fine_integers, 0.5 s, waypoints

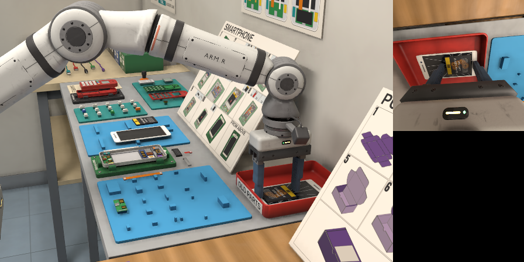R 721 -217 23, 0 -1 -100, -100 -2 0, 70. Base. Camera 309 -1012 492, 27 89 -37, 96 -30 0
72134,-21725,2328,22404,-21919,72,7021,0,0,0

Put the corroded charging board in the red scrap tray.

69345,-19497,7043,21862,-22569,46,3148,7,1,0
